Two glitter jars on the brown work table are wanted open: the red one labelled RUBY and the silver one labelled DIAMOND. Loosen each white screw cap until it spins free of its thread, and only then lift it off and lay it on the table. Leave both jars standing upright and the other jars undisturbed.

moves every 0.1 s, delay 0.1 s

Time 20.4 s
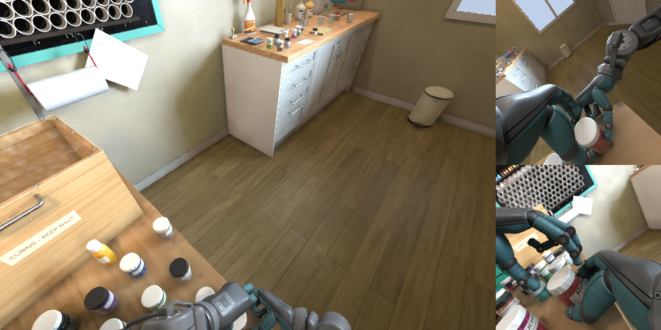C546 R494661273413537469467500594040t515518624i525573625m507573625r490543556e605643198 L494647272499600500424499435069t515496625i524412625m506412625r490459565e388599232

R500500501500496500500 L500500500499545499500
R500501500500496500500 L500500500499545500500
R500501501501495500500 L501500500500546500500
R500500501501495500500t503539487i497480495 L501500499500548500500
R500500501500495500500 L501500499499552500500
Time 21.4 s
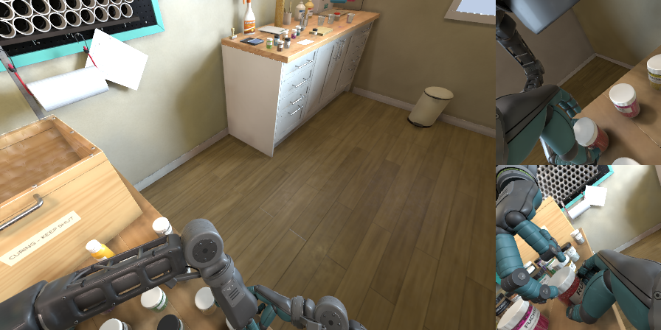C546 R494661273418538456453500588040t515518624i524573625m507573625r490543556e608644207 L494647272501600500436500577068t515495624i523412625m506412625r490460566e404593249

R500500500t504539487 L500500500
hold
hold
L501505499t500498500i500502500m500502500
L501509499t500488500i500511500m500512500
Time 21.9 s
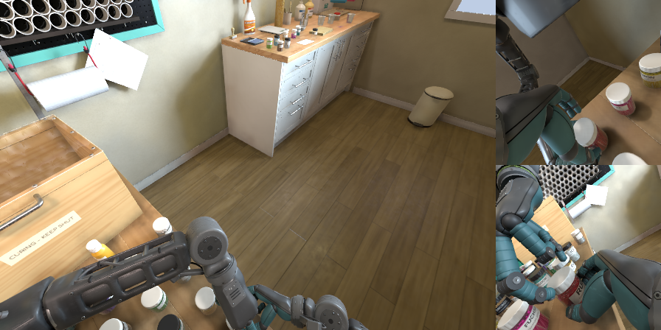C546 R494661273419538456453500588040t515518624i524573625m507573625r490543556e608644208 L494647272500600500439500579068t515495624i523412625m506412625r490460566e405593250

L501510499i500511500
L500507500t500489500i500511500m500512500
Lt500490500i500511500m500511500
Lt500499500i500505500m501500500
L500501500t500495499i500503499m500503499
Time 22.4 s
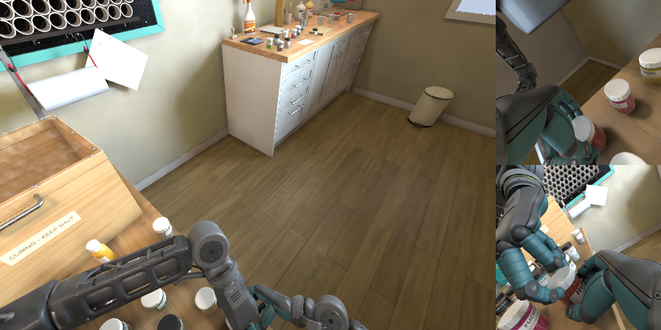C546 R494661273418538456453500588040t515518624i524573625m507573625r490543556e608644208 L495650272500600500439500579044t515483625i524424626m506425626r490460566e406595250

L500501500500498500500t502479495i499509497m500510496r500500498
R500500499500501500500 L500501500500490500500t503465489i498517496m499517494r500500497
L500500500500479500500t504462487i498519495m499519493
R500500499500503500500 L499500500500463500500t504462487i498521495m499521493r500500497e473497480
R500501499500504500500 L499500501501451500500r500500497
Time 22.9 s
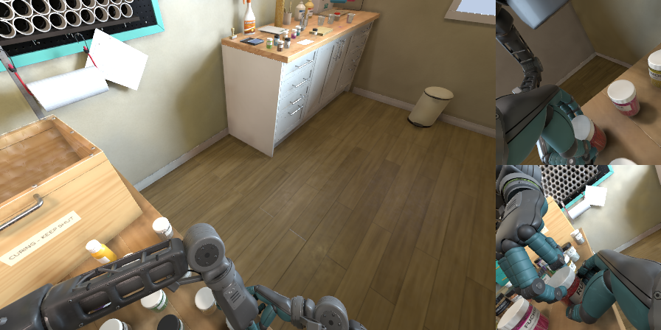C546 R494661273418538457453500588040t515518624i524573625m507573625r490543556e608644207 L495651272500600500428500570040t515480624i524426625m506426625r490460563e403595247

R500501499500505500500 L499500501501448499500
R501500499500505500500 L500500500501450499500r500500497
R501500499500504500500 L501500500500453499500e480502478
R501500499500504500500 L500500500500454499500t504464488m500519494r500499497e488520477
R500500499500504500500 L500500500500453499500e498543474
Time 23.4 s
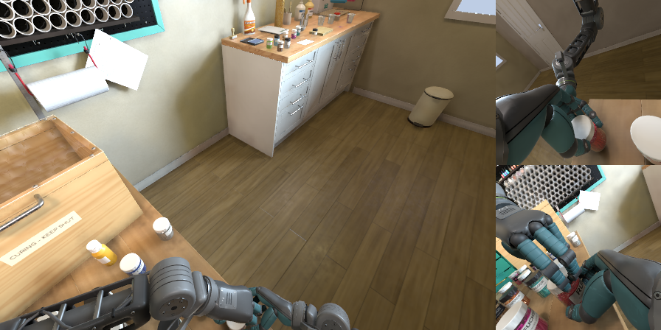C546 R495662273415538463460500592040t515518624i524573625m507573625r490543556e607644203 L495651272500600500400500493039t515480624i524426625m506427625r490460559e389594235

R500500498500505500500 L500500500500449500500e508554475
R501500499500505500500 L500500501500446500500t503466489i497519496m500518494r500499499
R501500499500505500500 L500500501501445500500t503467489m500517494
R500500500501505500500 L499499502501448500500t503467490i497518496r499499499
R500500499500504500500 L500498501501461500500t503468490
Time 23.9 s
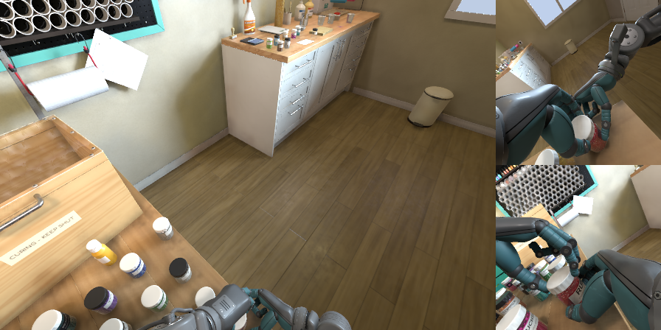C546 R495662273412537470468500595040t515518624i524573625m507573625r490543556e605643197 L495651272501600499442500418040t515481624i524426626m506426625r490458556e393615227

R500500499500503500500 L500497500501476501500
L499496501500489501500t503469491i498517496m499516495r500499500
L500496500
hold
L500499500
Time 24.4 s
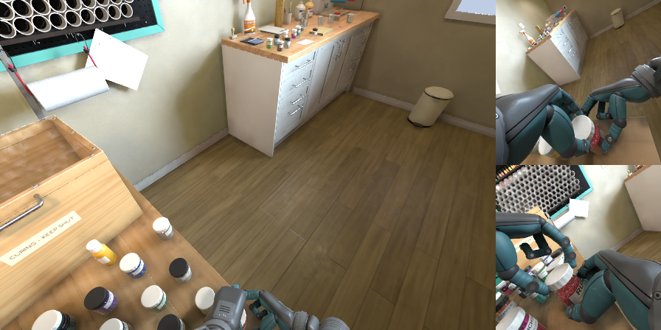C546 R495661273411538474472500596040t515518624i524573625m507573625r490543556e604643194 L494649272501600500479500402040t515481624i524426626m506427625r489457556e401621229

hold
hold
Rt503532491i498483496m499484495 L500496500
Rt501513498i499493499m499494498 L498491502500501500500
Rt500499500i500501500m500501500 L490487509500503500500
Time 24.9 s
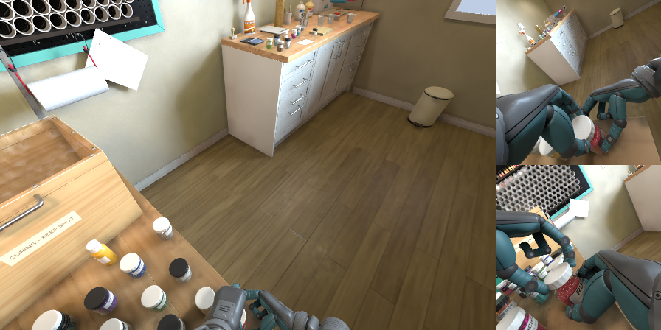C546 R495661273411538474472500596040t515518624i524573625m507573625r490543556e604643194 L494648272501600500479500402040t515481624i523426626m506427625r489457556e401621230

R501500500t500497500i500503500m500503500 L479487518500505500500
R503500501t500496500i500505500m500505500 L465491530500508500500
R507500502t500487499i500515499m500515499r500498504 L455495538500511500500t503471492m500512496
R516499505t500482500i500519500m500519500r500499505 L449497543500512500500
R525498508t500486500i500515500m500515500r500499505e520490505 L449497544500512500500t503472492i498517496m501510497
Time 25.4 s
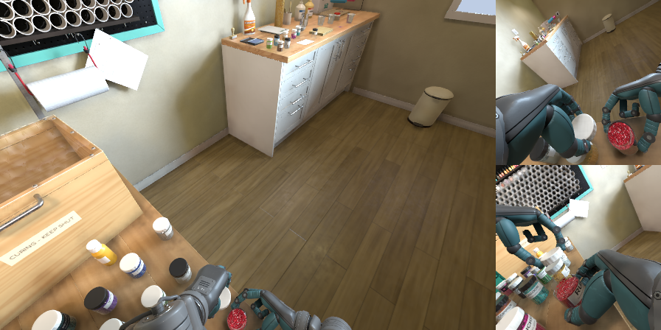C546 R497661273411538474472500596061t515508624i524584625m507584625r490542558e607642195 L479643286500600500466500406038t515481624i524426626m505430625r489457556e388611223

R535496511t500494500m500507500r500499506e527485505 L450498545500512500500m501509497
R541495513i500501500r500499505e529482505 L450498544500513500500t503473493m501508497
R545495514r500499504e529479503 L450498543500512500500
R545495514e523481500 L454499540501511500500
R536496511 L465504530501509500500
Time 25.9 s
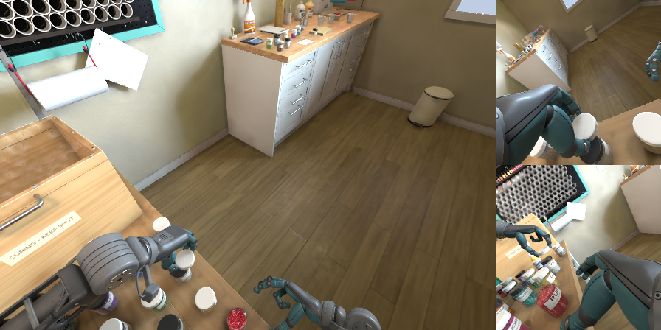C546 R513660279411538474472500596081t515499624i524595625m507595625r490540565e618634196 L456642306500600499449500414037t515480624i524426626m506431624r489457556e382604220

R524498507 L477511519500506500500
R511499503 L489524509500503500500
R504500501 L497536503
L500543500e504512497
L500541499
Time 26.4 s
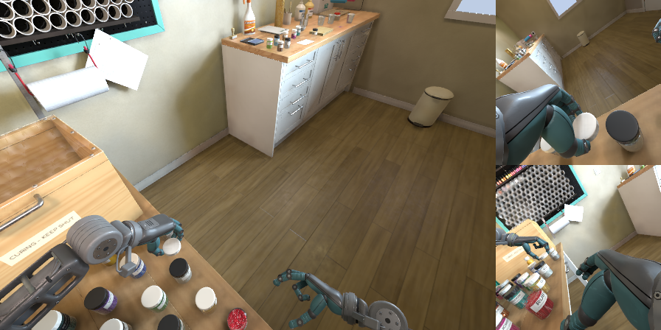C546 R525658282411538474472500596081t515499624i524595625m507595625r490540566e622630195 L446651316501600500441500419037t515480624i524426626m506432624r489457556e383605220

L500532500m500506499
L501523500
L501513501
L500507500
L499503500
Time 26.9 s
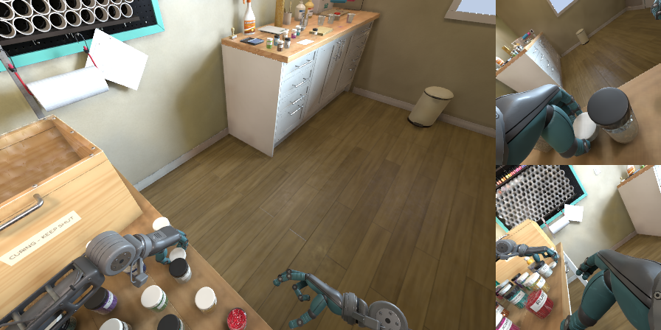C546 R525658282411538474472500596081t515499624i524595625m507595625r490540566e622630195 L446666316501600500441500419036t515480624i524425626m506432624r489457556e385610220

hold
Li498520495m500510497
Lt503477494i498518496m500509497
Lt499503500i500496500m500495500
Lt498514499i500485500m500491499
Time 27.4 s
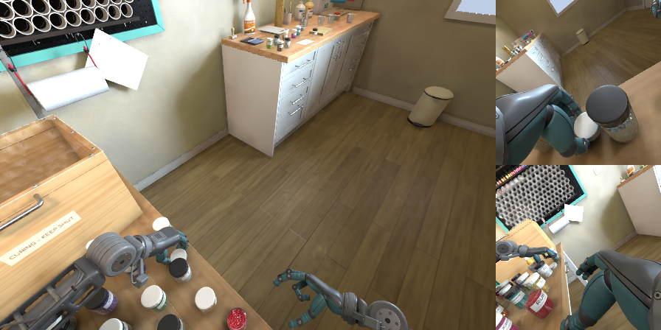C546 R525658282411538474472500596081t515499624i524595625m507595625r490540566e622630195 L446666316501600500441501419033t515478624i524426626m507435624r489457556e385610219

Lt497515499i499483500
Li499483500m500494500
Lt499502500i500484498m500501501
Lt501495501i502491498m500503501
Lt501494501i501503500m499504501
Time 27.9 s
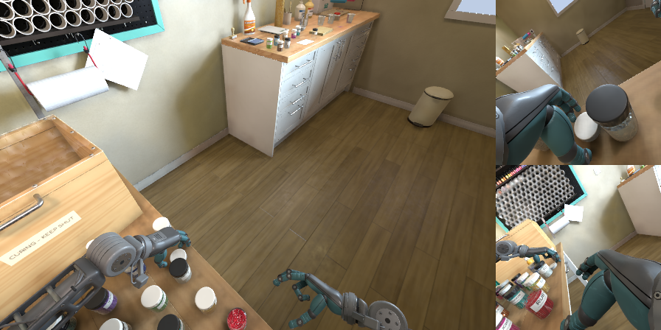C546 R525658282411538474472500596081t515499624i524595625m507595625r490540566e622630195 L446667316501600500441501419062t512493623i523405626m507426624r489457556e385610219

Lt502492501i499510501
Lt502491500i498511501
Lt502490500
Lt502492499
Lt502497499
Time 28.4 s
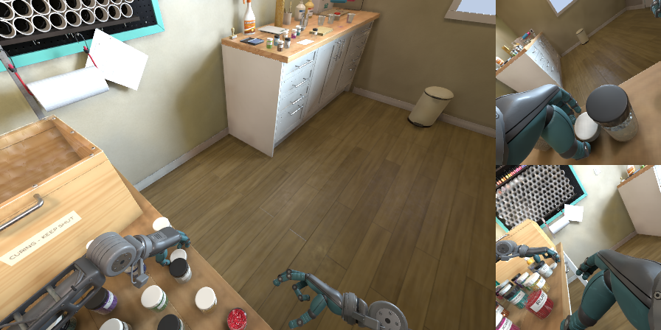C546 R525658282411538474472500596081t515499624i524595625m507595625r490540566e622630195 L446666316501600500441500419047t514482624i523412625m506430625r489457556e385610219

Lt501503499
Lt499507500
Lt498506501i501501501
L500500499t498504501
hold
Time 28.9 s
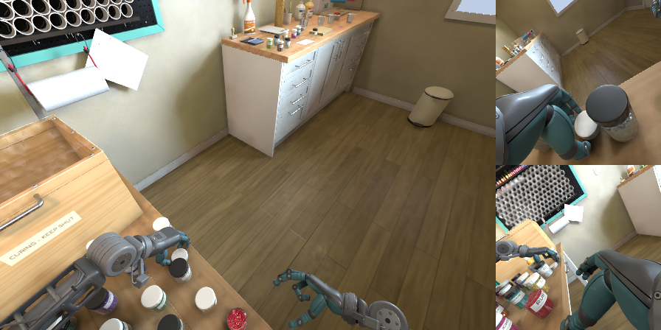C546 R525658282411538474472500596081t515499624i524595625m507595625r490540566e622630195 L446666316501600500441501419048t514485624i523413626m506430625r489457556e385610219

Li501501500
Li500502499
hold
Li499501499
R497500502 L500498500t502507500i500499500m501485501r501503510
R490500507500499500500 L500495500t502508500
R479500517500498500500 L500485500r500503507
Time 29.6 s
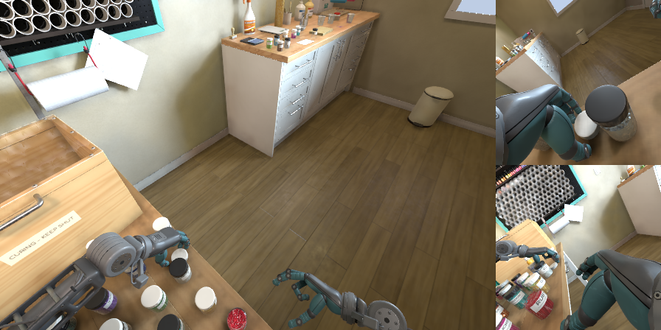C546 R524658282411537474472500596081t515499624i524595625m507595625r490540566e622631196 L446666315501600500441500419055t514489624i523415625m506423625r490459561e385610219

R466501527500496500500 L499473500t500502500r500500503
R456501535500495500500 L498460502500501500500
R450501539500495500500 L497451503500503500500t500499500
R447500541500495500500 L492451510500510500500
R446500542500495500500 L484459521499521501500
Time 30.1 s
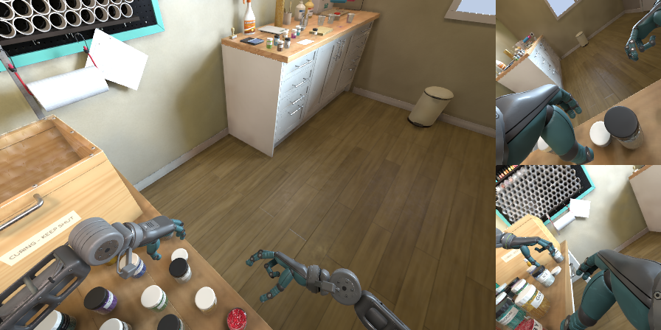C546 R504659297413537467464500593081t515499624i524595625m507595625r490540566e613641217 L445648316500600501438501421063t515492624i524414625m507415626r490460566e383605220

R447500542500495500500 L477473531499530500500
R449500541501495500500 L475486535500534500500
R449501540501495500500 L478498530500530499500
R448501540500495500500 L486504520500520500500
R447501540500495500500 L492506511501510500500
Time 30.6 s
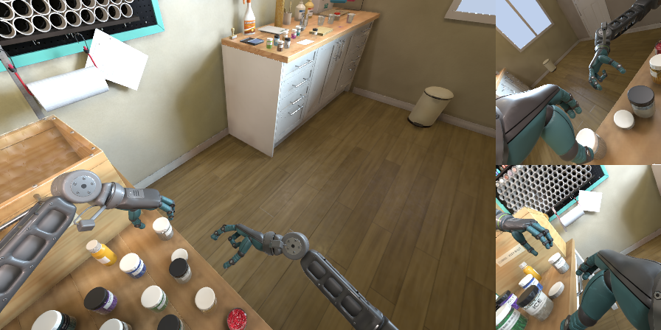C546 R478659318417537458455500589081t515499624i524595625m507595625r490540566e589648244 L434639331501600499409501459063t515492624i524414625m507415626r490460566e391599236

R446501540500495500500e445480548 L496504504501504501500
R449502539500496499500e446472547
R454501539501496499500e445467541
R461501533501497499500
R471502522500498500500
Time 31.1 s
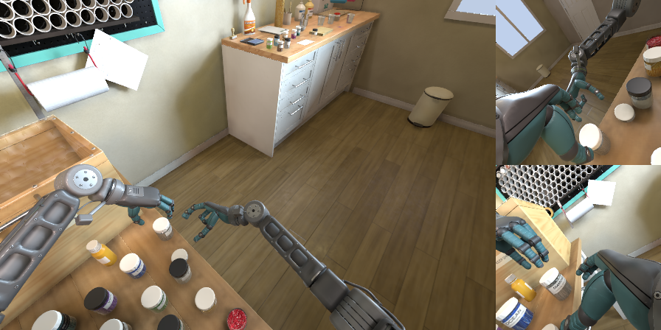C546 R452659338421537451447499585081t515499624i524595625m507595625r490540566e560637267 L433641332500600500406500465063t515492624i524414625m507415626r490460566e395598239

R483502513500499500500
R493502506
R498501502500500499500 L500500500
hold
hold
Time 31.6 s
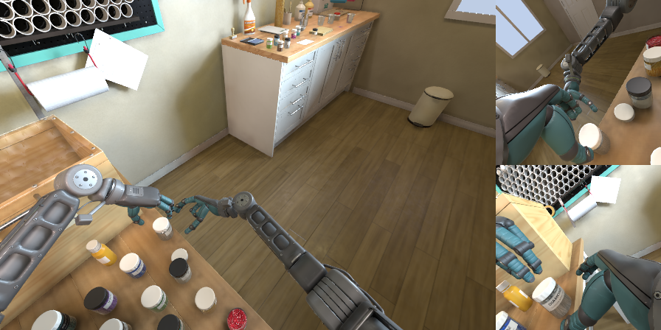C546 R445660343422537449445500583081t515499624i524595625m507595625r490540566e547627274 L433641332500600500406500465063t515492624i524414625m507415626r490460566e395598239

hold
R494502496t500504500i500497500m500497500
R486504491500501500500t500506500i500495500m500495500
R476505485e494500498 L500501500
R471504482t500505500i500495500m500495500e495497501 L500503500
R476502485t500505500i500495500m500495500e495496502 L500507501
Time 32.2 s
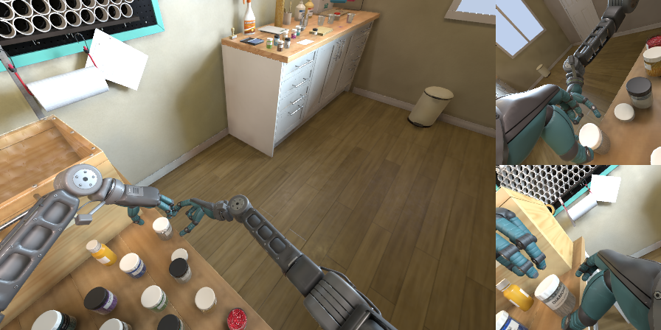C546 R440661339422537450446500584072t515504624i524590625m507591625r490540566e545627273 L433641332500600500406500465063t515492624i524414625m507415626r490460566e395598240

R483500489t499505500i500495500m500495500e496496501 L500510502
R492500494t499505500i500495500m500495500 L500513502
Rt500505500i500495500m500495500 L501514502
R500501500t500505500i500495500m500495500 L501514502
Rt500504500i500495500m500495500 L500512501
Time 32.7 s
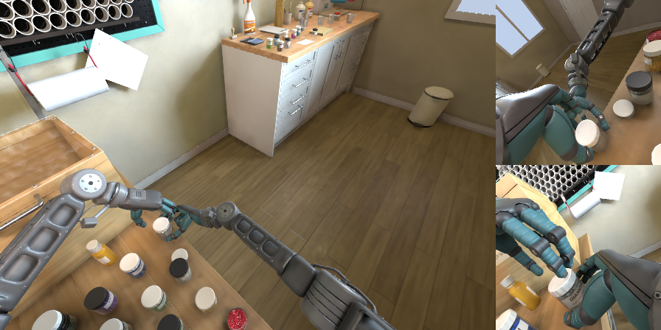C546 R433662335422537450446500584058t515511624i524583625m507583625r490540566e544626274 L433646333500600500406500465063t515492624i524414625m507415626r490460566e396600240

Rt500504500i500495500m500495500 L500511500
Rt500504500i500495500m500495500 L499510500
Rt500504500i500495500m500495500 L500508501
Rt500504500i500495500m500495500 L500505501
Rt500501500i500499500m500499500
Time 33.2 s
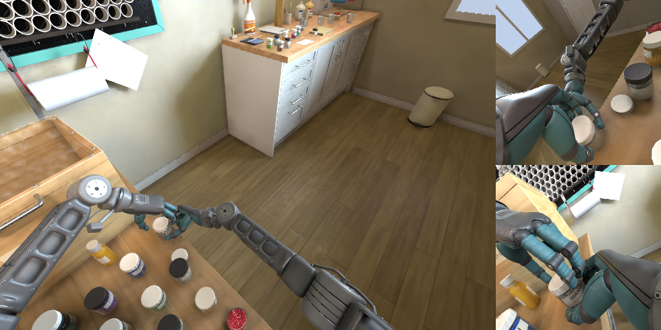C546 R433662334422537450446500584045t515516624i524576626m506576626r490540566e543626274 L433652333500600500406500465063t515492624i524414625m507415626r490460566e397602240

Rt501515498i499493499m500494498r500500499
Rt502530493i498487497m499487496r500500497
Rt504540487i498481495m499482493 L500500500
Ri498481495m499482493r500500497 Lt500493500i500506500m500506500
Rt504539486i498478494m499479493r500500497 L501500500t500487500i500512500m500512500
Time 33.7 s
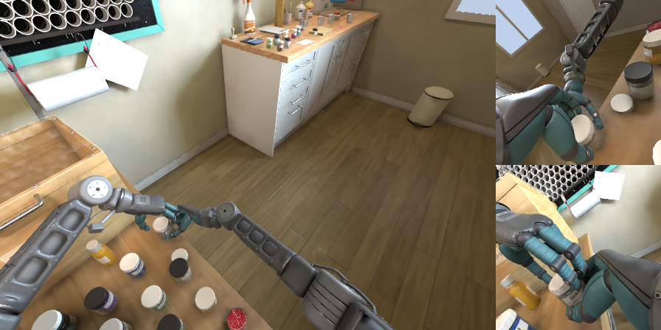C546 R433662335422537450446500584041t515519624i524574625m506574625r490540563e543626274 L433652334500600500406500465063t515492624i524414625m507415626r490460566e398603240

L502500499i500512500m500512500
Rt504539486r500500497 Lt500489500i500511500
Lt500503500i500505500m500500499
Rm500480493r500501497 Lt501494499m500505498
Lt502478495i499509498m499512496r500500497
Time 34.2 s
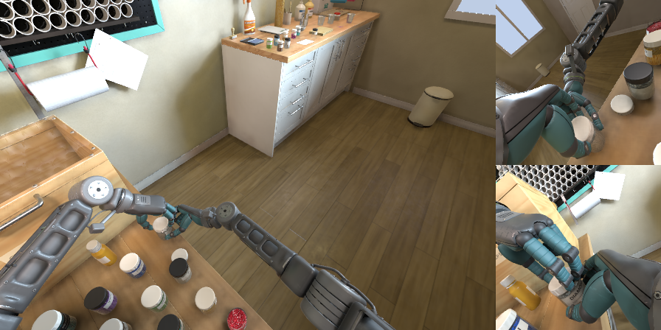C546 R433662335422537450446500584040t515518624i524574625m506574625r490540559e543626274 L434652333500600500406500465044t515484625i524427626m506425626r490460566e397603240

Lt503463488i498516495m499518494
Rr500501498 L500500500499499500500t503461487i498518495m499519494
R500500500500501499500 L500499501500490500500t503461486i498520494m500521493r500500497e492498494
R501500500500503499500 L500499501500479500500t503462487
R501500499500505500500 L499500500500467500500t504463488i497519495r500500497
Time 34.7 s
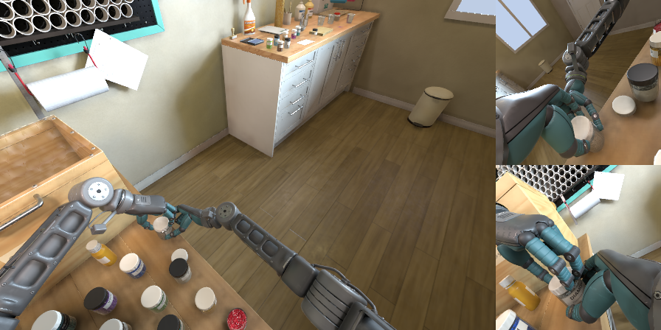C546 R433662335422538450447500585040t515519624i524574625m507574625r490542556e544626274 L434652334500600500410500456039t514480624i525428625m506426625r490459562e397603239

R501501499500507500500 L499500499500459500500t505466490i497517496m499520494r500500497
R501500500501507500500 L499500500501455500500t504471492i497514497m499516495
R502500500500507500500 L499500500501455500500t504475493i498512497m499514496r500499497
R502500500500507500500 L499500500500456500500t502482496i498510498m500511497e496505491
R502500500500508500500 L499500500500455500500m500512497r500499498
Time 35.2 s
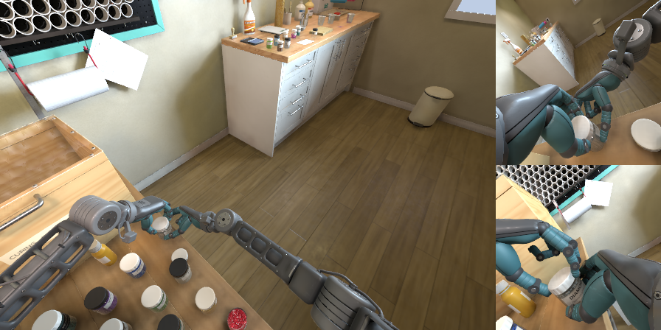C546 R433662334417538459456500590040t516519624i524574625m507574625r490542556e549630272 L433652334500600500461500408039t516481624i524427625m506426626r490459558e388603229

R502501500500508500500 L500500500500453500500t500478495i498513497m500514496r499499498
R502500500500508500500 L500500500500450500500t500474494i498514497m500515496
R502501501500509500500 L499500500500446500500t501471492i498516496m500517495r500499499
R502500500500509500500 L499500499500441500500t501469491i498517496m500518494r500499500e530509527
R502501499500509500500e507507495 L500500499500439500500
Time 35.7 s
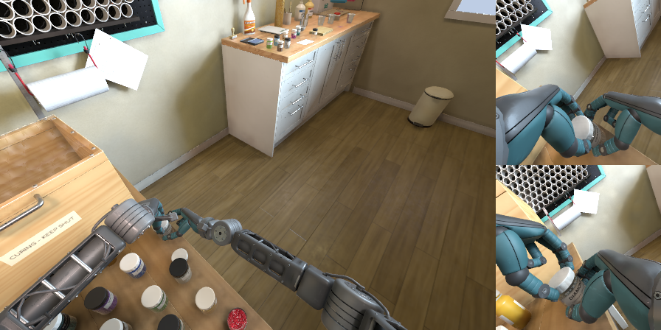C546 R433662334412538473471500596040t515518624i524573625m507574625r490542556e555633271 L433652334501600500554499416039t516481624i524427625m507426626r490457556e397609235

R501500498500509501500e503511488 L500500499500439501500i498516496
R501500498500509501500 L500500499500439501500t501470491m499517494
R501500499500510500500e490519472 L500500498500441501500t500473493i498513497m499515495
R501501499500509500500 L501500498499449500500t500474493e540483529
R501501500500507500500 L501500499499456500500m499514496e525462528
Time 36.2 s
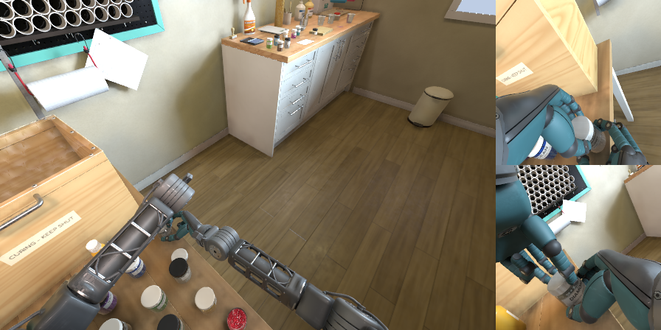C546 R433661334408537486485500599040t514518624i524573625m507574625r490542556e554639264 L433652334501600500600499495039t516481624i524428625m506426626r490457556e416610249

R501501500500506500500 L500500499500461501500e520455526
R500501500499506499500i498481495m499481493r500501500e491507484 L499499499500466501500e522464520
R500501499499505499500 L499499498500473500500e522476515
L499499499500484499500
R500501501500501500500
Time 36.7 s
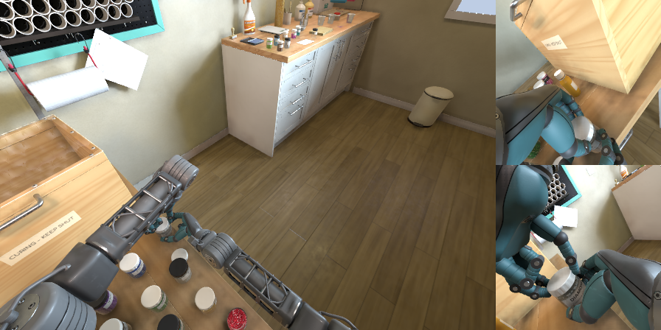C546 R433661334407537495495500600040t514517624i525572625m507573625r490543556e549643254 L433652333500600500586500552039t516482624i524428625m506427626r490457556e429594260

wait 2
Lt500481496i499508498m500509497
L500499500500502500500t500495499i500502499m500503499
L500499500499503500500t500501500i500499500m500499500
L500497500499504500500t500503500i500496500m500496500
L500493500500507499500t499504500i500494500m500494500
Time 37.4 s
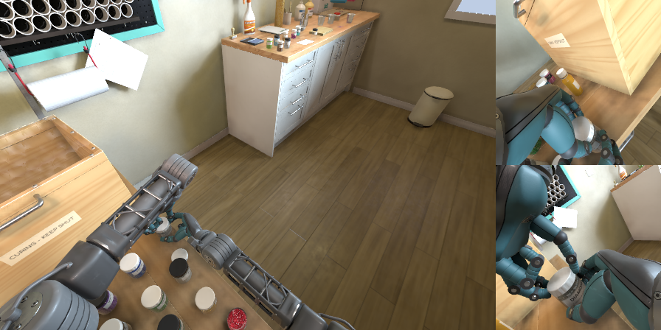C546 R433661334407537496495500600040t514517624i525572625m507573625r490543556e549644254 L433652333500600500585500553042t516484624i524427625m506426626r490457556e430593261

Rt506541486i497481495e505498507 L500490500500513499500t499513499i499484500m500485499r500502505
R499500500500497500500 L499492501500528500500i500487500m500488499r500503506e467489491
R500499501500495500500 L500496502500545500500t499507500i500492500r500502507e454486485
R499499501500493500500 L499499500500556500500t499500500m500498500r500501505e446487478
R498499500500491500500 L499501499499561500500r500500504
